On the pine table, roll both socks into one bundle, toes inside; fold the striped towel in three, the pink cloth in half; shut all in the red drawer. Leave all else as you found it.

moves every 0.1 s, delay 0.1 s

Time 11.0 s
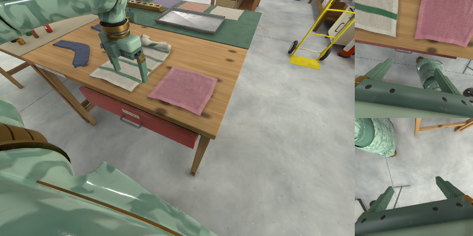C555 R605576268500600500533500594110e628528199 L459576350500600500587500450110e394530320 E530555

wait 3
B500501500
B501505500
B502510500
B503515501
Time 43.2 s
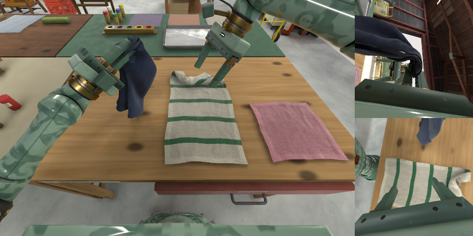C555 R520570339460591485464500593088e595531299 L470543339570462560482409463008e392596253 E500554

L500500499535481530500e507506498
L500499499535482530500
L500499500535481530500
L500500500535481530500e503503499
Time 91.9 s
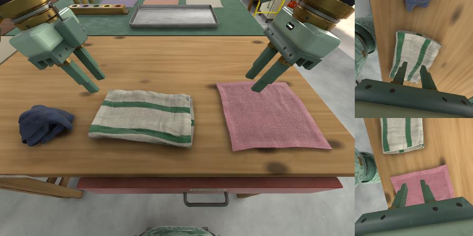C555 R544556315474597499500501600035e617516274 L454554315526597500500500600034e382526279 E500554

B469454500
B468452500
B468451501
B467450501
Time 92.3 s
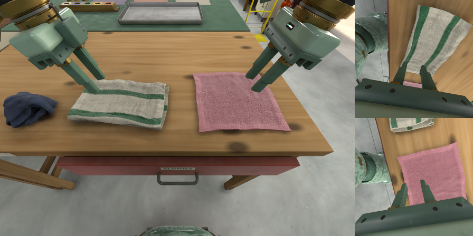C555 R544556315474597499500501600035e617516275 L454554315526597500500500600034e382527279 E500554

B467451501
B468452500
B470454500
B471456501
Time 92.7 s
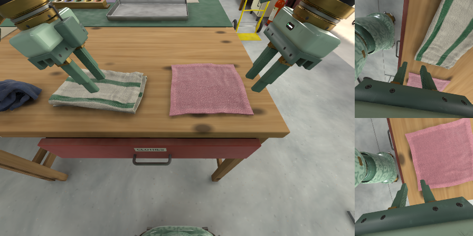C555 R544556315474597500500500600035e617516275 L454554315526597500500500600034e382527279 E500554

B473460501
B476463500
B479467500
B481472500
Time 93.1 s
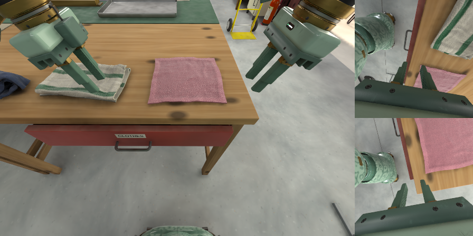C555 R544556315474597500500500600035e617516275 L454554315526597500500500600034e381527279 E500555

B484477500
B488482501
B491487501
B495493500
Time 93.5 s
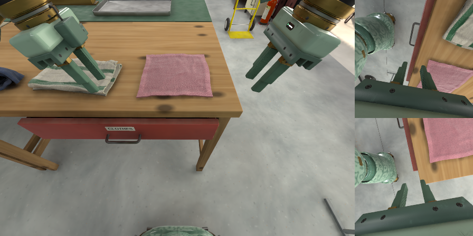C555 R543556315474597500500500600035e617516275 L454554315526597500500500600034e381527279 E500554

hold
hold
hold
hold
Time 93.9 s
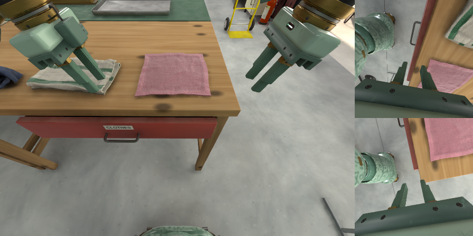C555 R544556315474597499500501600035e617516275 L454554315526597500500500600034e382527279 E500554

R495502509500500501500 L504502509
R488505522 L508506522500500499500
R482509536500500502500 L512509535500500497500
R478510544501500503503 L515510544500500496503
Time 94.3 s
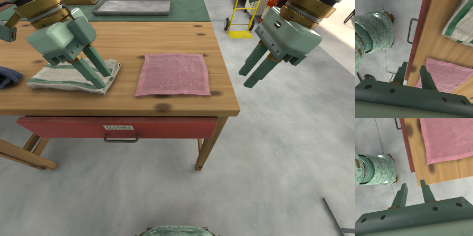C555 R539558324473596499500501600035e611517281 L457556324528596500500500600034e386527284 E500554

R476511548501501504500 L517512548501500497500
R475511549501501504500 L518512548501500497500
R475511549501500504500 L518511549501500497500
R475512549501500504500 L517512549501500497500
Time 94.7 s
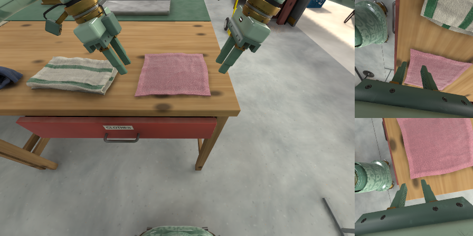C555 R528564345468595499500501600038e596522294 L465561345532595499501501600037e400529294 E500554

R475512550502501504500 L517512549501500496500
R476511549502501503500 L517511547501500496500
R480509539501501502500 L514508539
R486506527501501502500 L510505528502500498500
